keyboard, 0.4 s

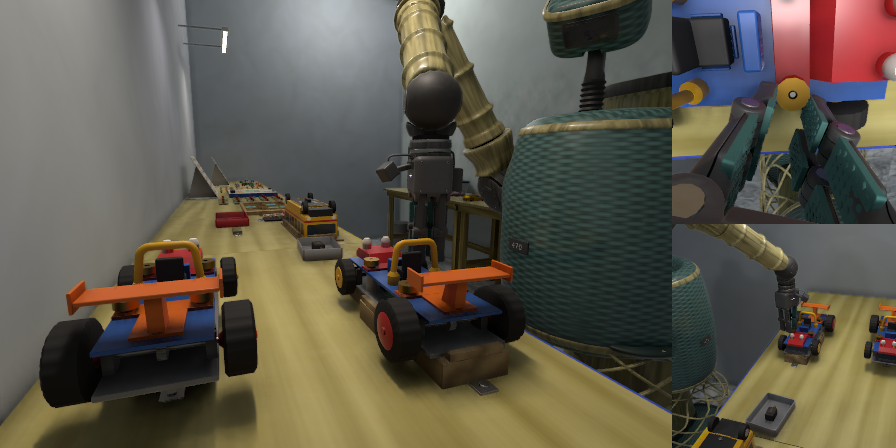R 146 145 579, 0 100 0, 4 0 100, 22. Camera 246, 0 18 98, 100 0 0

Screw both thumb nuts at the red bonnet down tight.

> s1 e4 x22
